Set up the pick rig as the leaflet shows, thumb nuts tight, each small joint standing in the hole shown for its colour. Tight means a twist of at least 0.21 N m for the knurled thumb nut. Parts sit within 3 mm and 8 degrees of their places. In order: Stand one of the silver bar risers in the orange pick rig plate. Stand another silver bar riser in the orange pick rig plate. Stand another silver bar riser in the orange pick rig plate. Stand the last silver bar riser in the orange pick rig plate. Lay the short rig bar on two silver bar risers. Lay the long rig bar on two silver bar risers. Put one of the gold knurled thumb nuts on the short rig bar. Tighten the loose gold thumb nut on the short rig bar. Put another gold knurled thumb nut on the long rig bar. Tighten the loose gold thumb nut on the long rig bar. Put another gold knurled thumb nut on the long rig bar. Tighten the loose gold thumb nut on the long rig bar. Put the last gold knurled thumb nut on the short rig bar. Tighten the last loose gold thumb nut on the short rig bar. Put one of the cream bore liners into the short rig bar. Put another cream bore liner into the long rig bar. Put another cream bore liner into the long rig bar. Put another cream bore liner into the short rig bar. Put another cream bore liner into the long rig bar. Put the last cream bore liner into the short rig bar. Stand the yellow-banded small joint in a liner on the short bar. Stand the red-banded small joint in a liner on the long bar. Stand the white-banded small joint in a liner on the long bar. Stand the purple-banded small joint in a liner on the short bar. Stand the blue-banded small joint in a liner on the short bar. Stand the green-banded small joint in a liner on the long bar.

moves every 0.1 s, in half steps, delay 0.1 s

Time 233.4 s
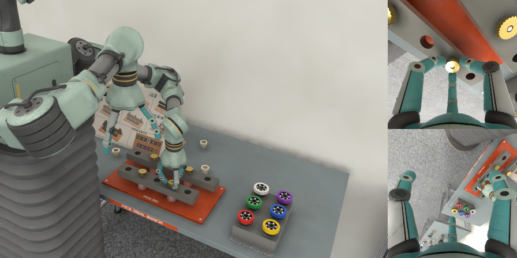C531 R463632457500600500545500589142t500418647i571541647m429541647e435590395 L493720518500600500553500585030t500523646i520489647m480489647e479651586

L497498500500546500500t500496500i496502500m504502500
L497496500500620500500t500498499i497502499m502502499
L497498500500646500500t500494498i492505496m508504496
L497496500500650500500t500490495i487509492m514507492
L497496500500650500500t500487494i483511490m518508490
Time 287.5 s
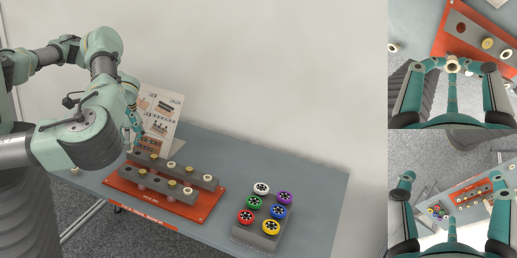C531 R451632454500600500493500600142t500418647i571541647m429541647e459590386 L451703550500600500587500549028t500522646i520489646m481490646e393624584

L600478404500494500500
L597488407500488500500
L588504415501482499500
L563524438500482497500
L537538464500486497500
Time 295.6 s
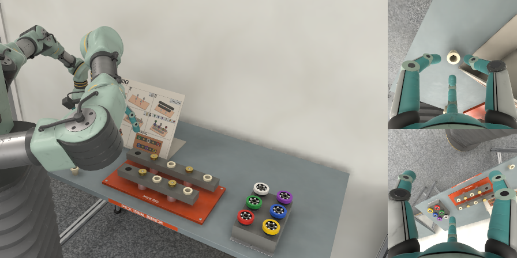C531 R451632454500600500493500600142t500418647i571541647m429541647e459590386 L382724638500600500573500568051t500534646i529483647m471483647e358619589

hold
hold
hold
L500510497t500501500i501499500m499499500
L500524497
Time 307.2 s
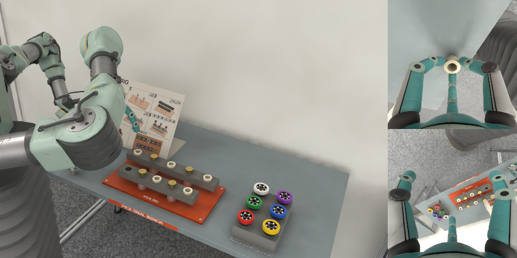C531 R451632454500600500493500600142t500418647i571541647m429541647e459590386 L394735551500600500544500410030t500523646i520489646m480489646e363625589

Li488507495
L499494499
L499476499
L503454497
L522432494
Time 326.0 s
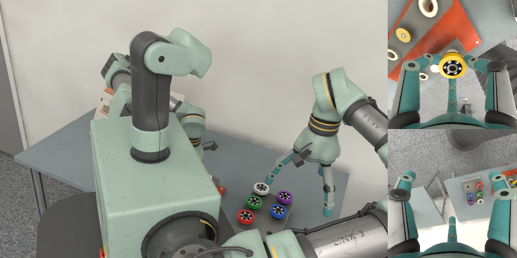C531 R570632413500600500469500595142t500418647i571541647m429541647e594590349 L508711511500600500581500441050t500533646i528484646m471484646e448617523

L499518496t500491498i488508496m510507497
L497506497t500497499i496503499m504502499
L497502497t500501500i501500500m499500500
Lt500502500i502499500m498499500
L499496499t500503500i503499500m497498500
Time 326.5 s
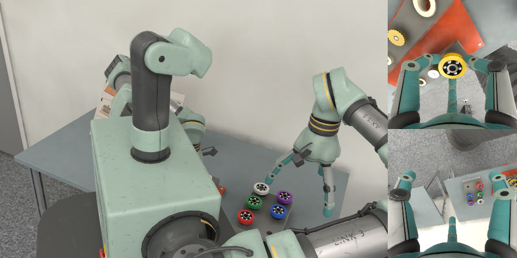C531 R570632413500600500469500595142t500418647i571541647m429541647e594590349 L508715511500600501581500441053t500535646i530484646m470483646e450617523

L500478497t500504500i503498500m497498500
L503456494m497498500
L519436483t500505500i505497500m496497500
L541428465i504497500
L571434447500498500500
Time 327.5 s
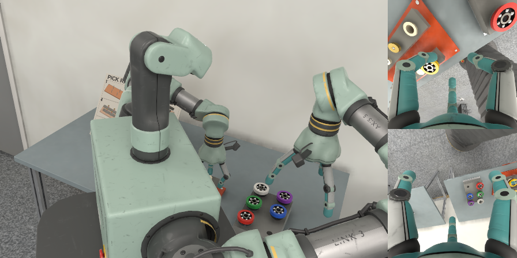C531 R571632413500600500469500595142t500418647i571541647m429541647e594590349 L530699496500600500582500443067t500542646i536479646m464479646e472621526

L606502426500496500500
L604510430
L594528437
L578544449499498499500
L548554467
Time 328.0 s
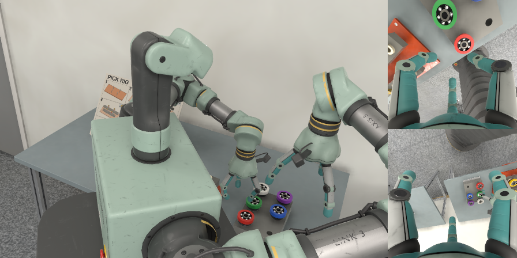C531 R570632413500600500469500595142t500418647i571541647m429541647e594590349 L552702482499600500583501444068t500542646i536479646m464479646e499627521

L522552486
L503534494501500499500
L496516498
hold
hold
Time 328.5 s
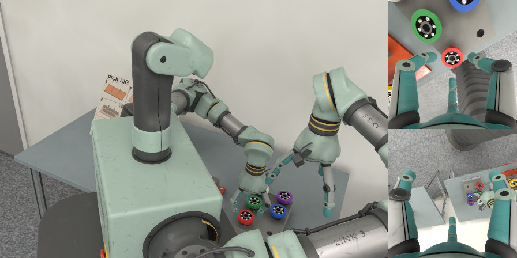C531 R570632413500600500469500595142t500418647i571541647m429541647e594590349 L556711479500600500583500445068t500542646i536479646m464479646e503632520

L500496497
hold
hold
hold
L499510499
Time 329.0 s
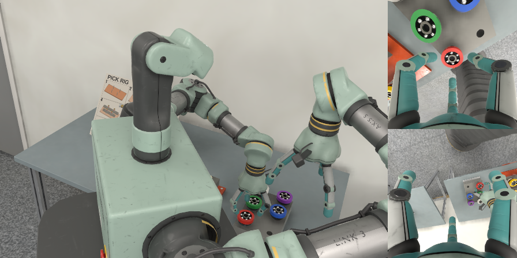C531 R570632413500600500469500595142t500418647i571541647m429541647e594590349 L557711479500600500583500445068t500542646i536479646m464479646e503632520

L499524499
L499538499
L499542499t500496500i497502500m503501500
L497538497t500488500i490506500m510505500
L497530497
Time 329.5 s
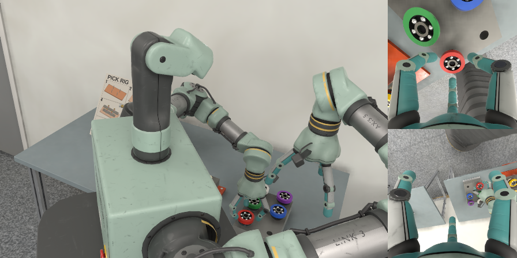C531 R570632413500600500469500595142t500418647i571541647m429541647e594590349 L557717480500600500583500445065t500540646i535480646m465480646e503635519

L499518496t500499500i499500500m501500500
Lt500497499i495502499m504503499
Lt500492497i488506496m511507496
L499498499t500487496i483510494m516510495
hold
L499494499m515508495
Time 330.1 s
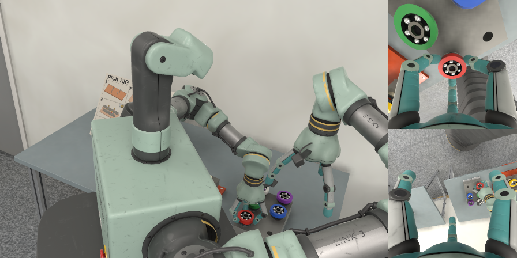C531 R570632413500600500469500595142t500418647i571541647m429541647e594590349 L557721479500600500583500445050t500533646i529484646m471484646e503637518

L499476499i485508495
L499454499
L497422497
L493400498
L474390502
L453398510
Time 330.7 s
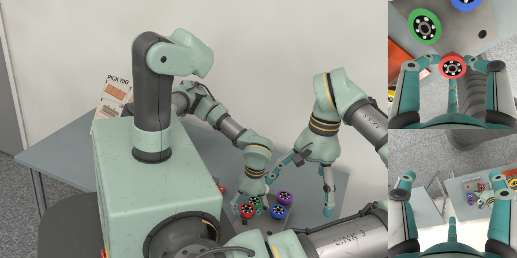C531 R571632413500600500469500595142t500418647i571541647m429541647e594590349 L556709480500600500583500445050t500533646i529484646m471484646e501630520

L434424538500498500500
L429450567
L432470594
L439476606500498500500
L446476611
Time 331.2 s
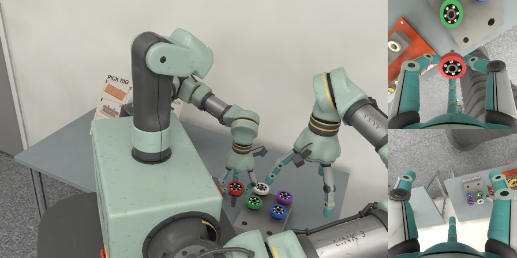C531 R570632413500600500469500595142t500418647i571541647m429541647e594590349 L543696492501600500584500445050t500533646i529484646m471484646e480621526

L452474611501496501500
L453474610
L453474610
L454476607500498500500
L457478598
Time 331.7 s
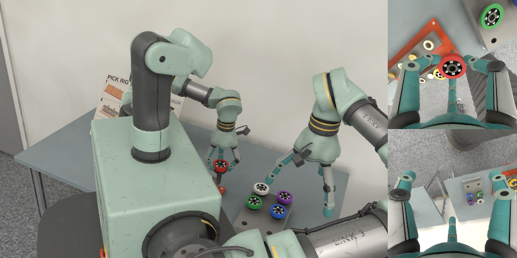C531 R570632413500600500469500595142t500418647i571541647m429541647e594590349 L533692516500600500585500447050t500533646i529484646m471484646e463617526

L465480580
L472484558
L484488533
hold
hold
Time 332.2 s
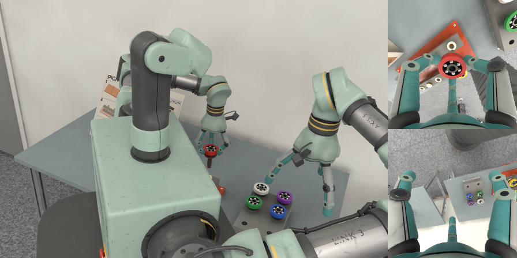C531 R570632413500600500469500595142t500418647i571541647m429541647e594590349 L526690532500600500585500448050t500532646i529484646m471483646e457616525

hold
hold
L497494497
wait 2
Lm515507495
hold
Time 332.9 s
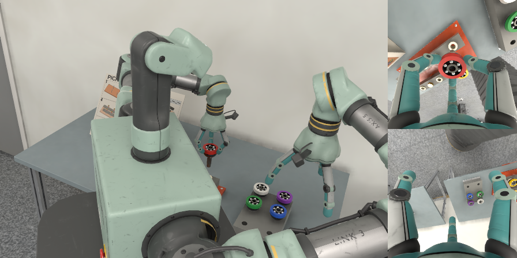C531 R570632413500600500469500595142t500418647i571541647m429541647e594590349 L526690532500600500585500448050t500532646i529484646m471483646e457616525

hold
L499508496
L499524496
L499540493
L499544493
L497540494
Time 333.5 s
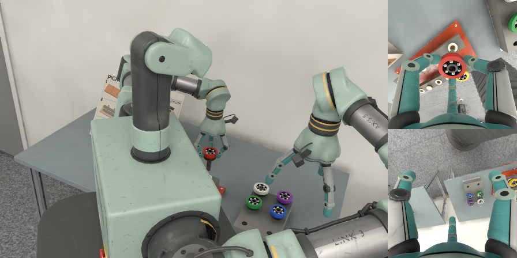C531 R570632413500600500469500595142t500418647i571541647m429541647e594590349 L526696531500600500585500448050t500532646i529484646m471483646e458617525

L497534497
L497526497
L499520496
L499516496
L500512497
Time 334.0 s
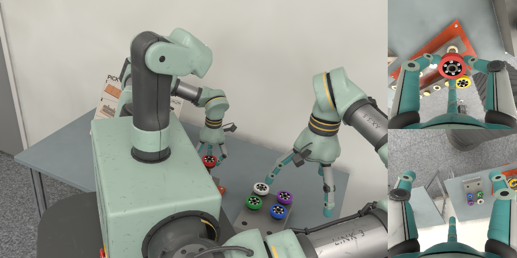C531 R570632413500600500469500595142t500418647i571541647m429541647e594590349 L526703531500600500585500448050t500532646i529484646m471483646e460619525

L499506499
L497500497
L497496497
hold
hold
hold
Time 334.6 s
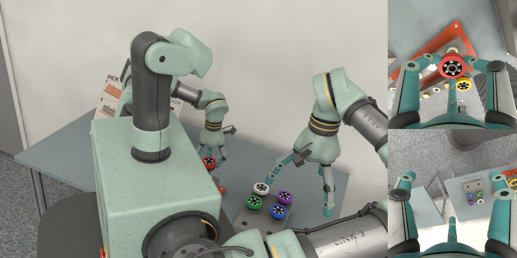C531 R570632413500600500469500595142t500418647i571541647m429541647e594590349 L526705531500600500585500448050t500532646i529484646m471483646e460619525

L499512496
L499532496
L499546496e527512503
L499542499e527508503
L499528499e520508501
L497516497t500492498i488506496m512505497e514508501
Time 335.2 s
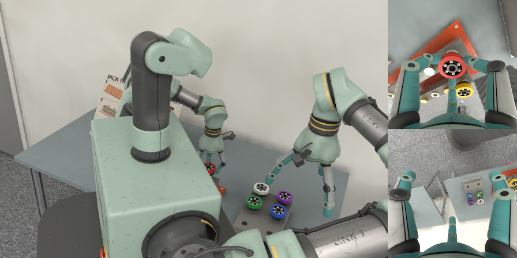C531 R570632413500600500469500595142t500418647i571541647m429541647e594590349 L526712531500600500585500448050t500532646i529484646m471483646e463621525

Lt500497499i496502499m504502499
L499500496t500501500i501500500m499500500
Lt500502500i502499500m498499500
L497494497t500503500i502498500m497498500
L497476497t500504500i503498500m497498500
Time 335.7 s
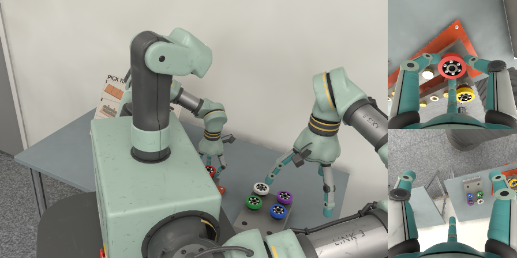C531 R570632413500600500469500595142t500418647i571541647m429541647e594590349 L526715531500600500585500448054t500534646i531483646m469482646e464621526

L503454497m497498500
L527432489t500506500i505497500m496498500
L556424479
L591436466500502500500
L614454462
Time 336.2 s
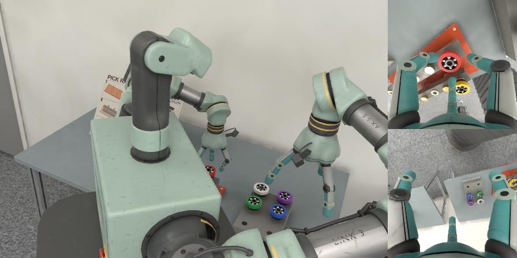C531 R570632413500600500469500595142t500418647i571541647m429541647e594590349 L532704529500600500585500448066t500541646i536480646m465480646e467619526

L627474461
L629484461
L629494461e636508480
L627502461e636510471
L614520462501502499500
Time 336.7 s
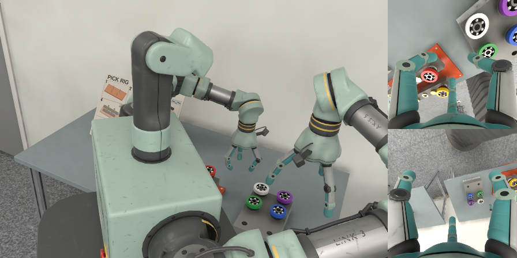C531 R571632413500600500469500595142t500418647i571541647m429541647e594590349 L559700522500600500585500447067t500542646i537479646m464479646e494621524

L597538467
L561554478
L529552490
L504536496
L496516498
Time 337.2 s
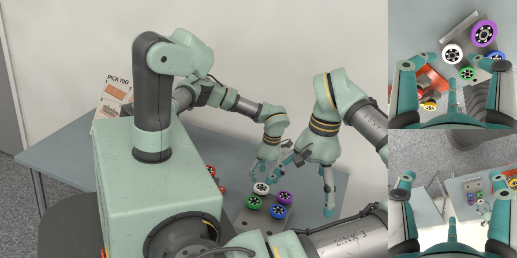C531 R571632413500600500469500595142t500418647i571541647m429541647e594590349 L576709517500600500584500446067t500542646i537479646m464479646e508628518

hold
L497496497
hold
hold
hold
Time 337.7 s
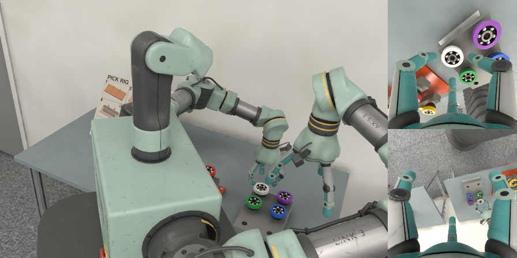C531 R570632413500600500469500595142t500418647i571541647m429541647e594590349 L575711517500600500584500446067t500542646i537479646m464479646e508628518

hold
hold
L497510497
L499524499
L499540499499500501500
L500544497t500497500i496502500m503502500
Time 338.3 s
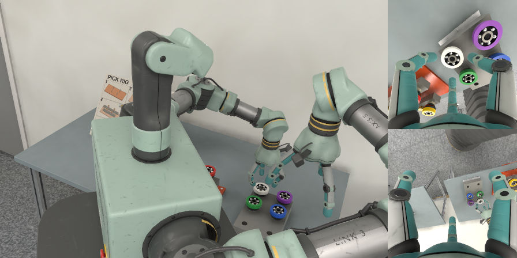C531 R570632413500600500469500595142t500418647i571541647m429541647e594590349 L575713517500600500584500446067t500542646i537479646m464479646e509630517

L499540496t500489500i490506500m510506500
L499530496i490506500
L497516497t500499500i498501500m501500500
Lt500498499i494503498m506503498
Lt500493498i488506496m513507496
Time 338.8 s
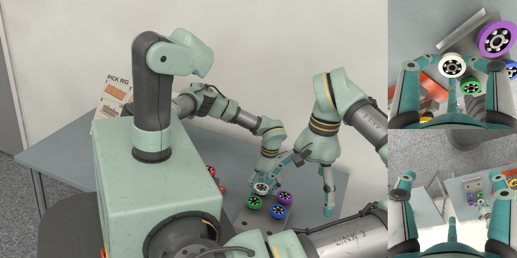C531 R570632413500600500469500595142t500418647i571541647m429541647e594590349 L576721517500600499584500446054t500535646i531483647m469482646e510634516

Lt500488497i484509494m516509495
hold
L500492497
L500474497
L500450497
L499414499
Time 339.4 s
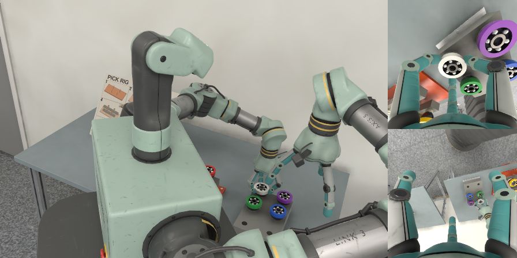C531 R571632413500600500469500595142t500418647i571541647m429541647e594590349 L576720517500600499584500446050t500533646i529484646m471484646e510634516

L493388498
L477370505
L455372513
L424398526
L399430535
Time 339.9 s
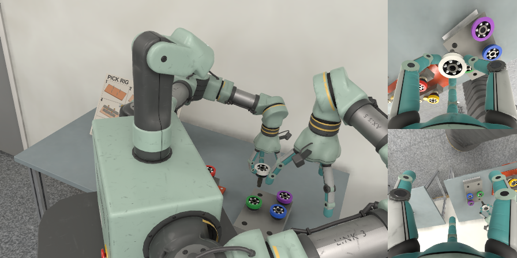C531 R571632413500600500469500595142t500418647i571541647m429541647e594590349 L570695519500600500584500446050t500533646i529484646m471484646e500619522

L379462542
L373480545
L372488546
L373492545
L373492545501498501500
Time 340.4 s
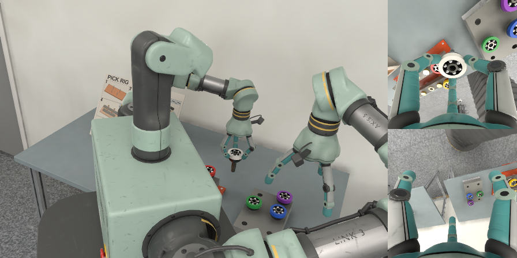C531 R570632413500600500469500595142t500418647i571541647m429541647e594590349 L543690529500600500584500446050t500533646i529484646m471484646e474616526

L373492545
L373492545
L372492546
L372492546
L372492546
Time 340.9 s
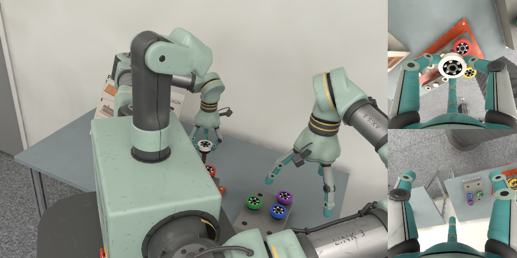C531 R570632413500600500469500595142t500418647i571541647m429541647e594590349 L516690540500600500585500447050t500533646i529484646m471484646e448615523

L377492543
L385492540e422496471
L405492532e440498476
L428492525e457502482
L458492513
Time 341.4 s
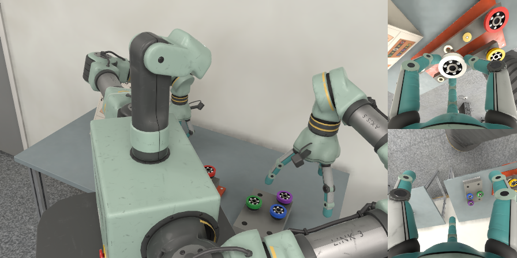C531 R570632413500600500469500595142t500418647i571541647m429541647e594590349 L493690548500600500585500447050t500533646i529484646m471484646e431614516

hold
hold
hold
hold
hold
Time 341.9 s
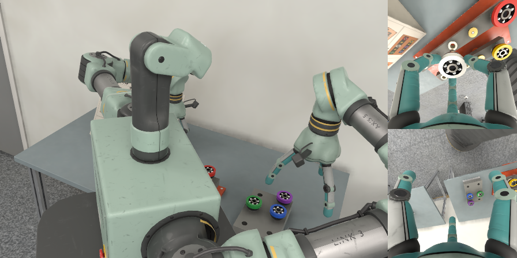C531 R570632413500600500469500595142t500418647i571541647m429541647e594590349 L490689549500600500585500447050t500533646i529484646m471484646e430613516

hold
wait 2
L499508496
L499524496
L497540494i485507495m515507494
L497544494
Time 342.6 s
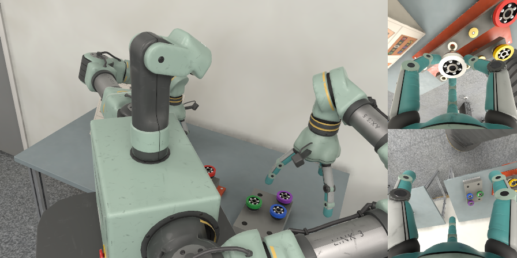C531 R570632413500600500469500595142t500418647i571541647m429541647e594590349 L490694549500600500585500447050t500533646i529484646m471484646e431614516

L497540494
L499532496
L499524496
L499520496
L499516496
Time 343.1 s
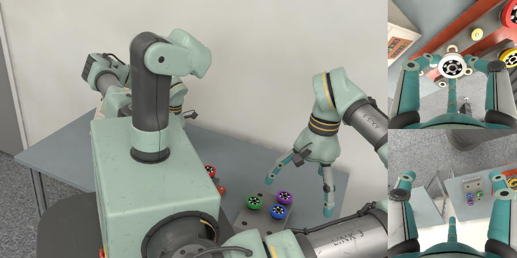C531 R570632413500600500469500595142t500418647i571541647m429541647e594590349 L490702549500600500585500447050t500533646i529484646m472484646e433614517

L497514497
L499506499
hold
hold
hold
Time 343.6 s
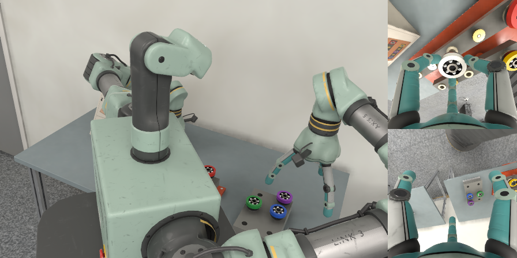C531 R570632413500600500469500595142t500418647i571541647m429541647e594590349 L490705549500600500585500447050t500533646i529484646m472484646e434615518

L499514496
L499532496
L499546496
L499542499
L497528497
L499516496t500492498i488505497m511506497
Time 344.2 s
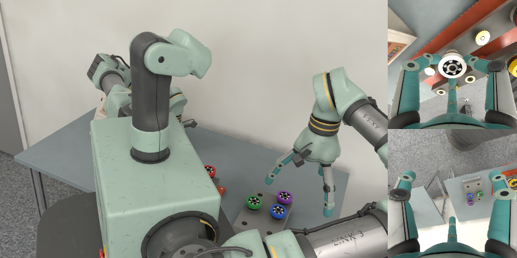C531 R570632413500600500469500595142t500418647i571541647m429541647e594590349 L490712549500600500585500447050t500533646i529484646m472484646e438616519

L497506497t500497499i496502499m504502499
Lt500501500i501500500m499500500
Lt500502500i502499500m498499500
L499494496t500503500i502498500m497498500
L500476497t500504500i502498500m497498500
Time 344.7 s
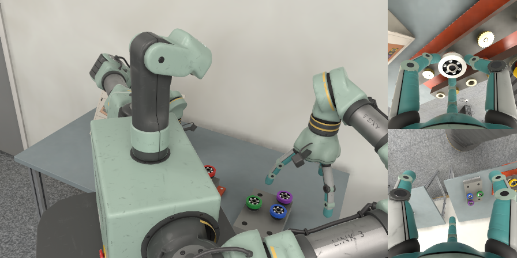C531 R570632413500600500469500595142t500418647i571541647m429541647e594590349 L490714549500600500585500447054t500535646i532483646m470483646e439616520

L504454496i502498500m497498500
L532438485t500505500i504497500m495497500
L565438471
L601450457i503498500
L617464451
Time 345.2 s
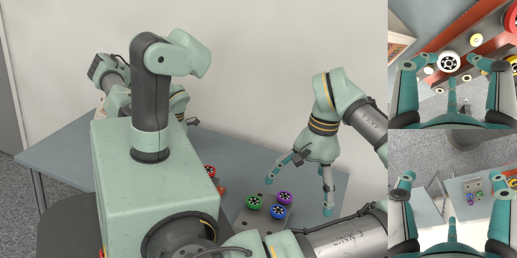C531 R570632413500600500469500595142t500418647i571541647m429541647e594590349 L497705546500600500585500447066t500541646i535480646m465479646e440615520

L624476450
L626482448
L626486448e611504524
L624488447500498500500e619502519
L624488447e624498512
